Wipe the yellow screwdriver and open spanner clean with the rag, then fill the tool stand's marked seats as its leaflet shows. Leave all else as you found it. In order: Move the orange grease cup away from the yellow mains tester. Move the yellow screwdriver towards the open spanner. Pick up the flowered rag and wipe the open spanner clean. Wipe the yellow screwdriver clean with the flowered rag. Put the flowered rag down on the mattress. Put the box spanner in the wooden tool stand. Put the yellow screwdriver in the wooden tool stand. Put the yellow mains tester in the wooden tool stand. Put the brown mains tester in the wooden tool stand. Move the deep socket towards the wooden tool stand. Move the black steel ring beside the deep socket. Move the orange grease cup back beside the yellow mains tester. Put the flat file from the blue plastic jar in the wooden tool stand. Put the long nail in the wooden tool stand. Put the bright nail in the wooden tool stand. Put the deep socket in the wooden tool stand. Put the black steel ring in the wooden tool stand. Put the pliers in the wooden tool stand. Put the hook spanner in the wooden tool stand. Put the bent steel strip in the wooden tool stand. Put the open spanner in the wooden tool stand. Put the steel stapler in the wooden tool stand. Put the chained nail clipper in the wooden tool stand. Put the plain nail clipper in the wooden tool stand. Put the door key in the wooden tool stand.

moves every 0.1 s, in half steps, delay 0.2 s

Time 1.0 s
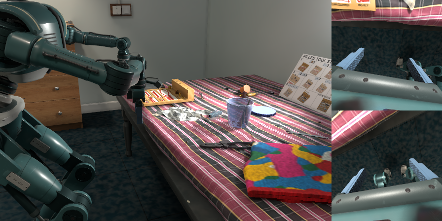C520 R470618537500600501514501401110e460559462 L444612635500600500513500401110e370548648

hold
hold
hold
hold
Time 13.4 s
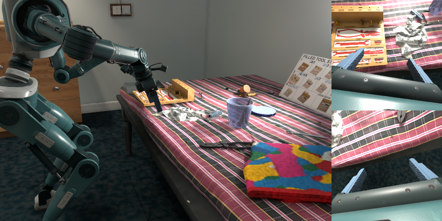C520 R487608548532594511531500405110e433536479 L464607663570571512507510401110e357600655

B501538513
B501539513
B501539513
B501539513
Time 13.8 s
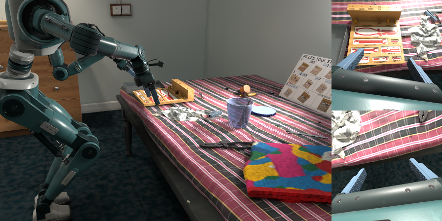C520 R483608570532594512535500406110e433536499 L456607683569571515511510401110e349600671

B500540513
B500540513
B501541513
B501541514
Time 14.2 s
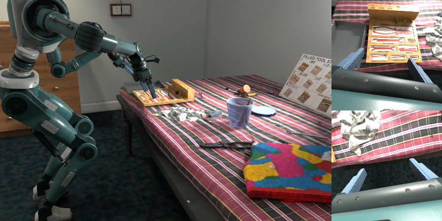C520 R478608592531594513539500408110e431536519 L446607704568571518515510402110e340600688

B501541514
B501540514
B501540513
B501540513
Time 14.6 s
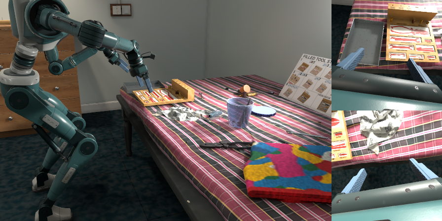C520 R473608614531594515543500410110e428536540 L436607725568571521519510402110e331600704

B501541514
B501541514
B501541513
B501540513
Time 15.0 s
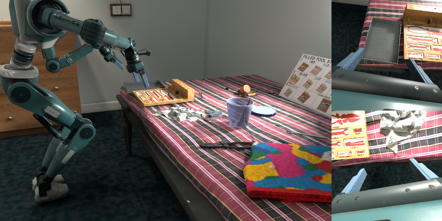C520 R466608636530594516546500411110e425536560 L425607746567571524523510403110e321600721

B501539513
B501539513
B501539513
B500539513
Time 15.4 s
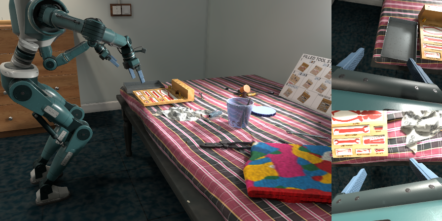C520 R459608658530594517550500413110e421536580 L413607765566571526527510404110e310600736

B500539513
B501538513
B501537513
B501536512
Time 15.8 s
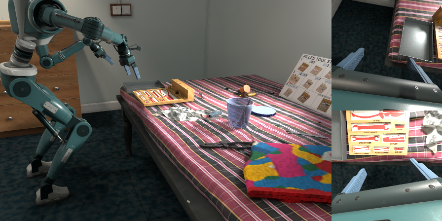C520 R451608678529594518553500415110e416536599 L400607784565571529531510406110e299600750

B501536512
B501535512
B501534511
B501534511
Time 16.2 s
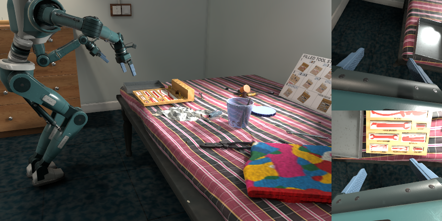C520 R443608697528594519557500418110e411536616 L388607801563571531535510407110e288600764

B501533511
B501532511
B500531510
B500530510
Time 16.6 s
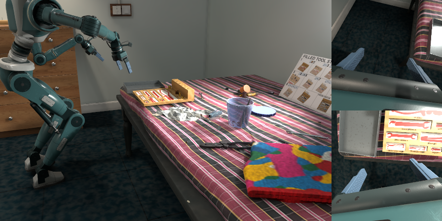C520 R435608712528594520559500419110e407536628 L378607814563571533537510408110e280600773

B501529510
B501528509
B501527509
B501526509
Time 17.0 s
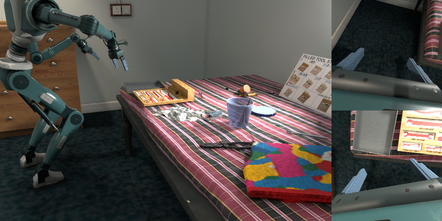C520 R428608727527594521561500421110e401536643 L367607827561571535540510409110e271600783

B501525508
B500524508
B500522508
B501521507
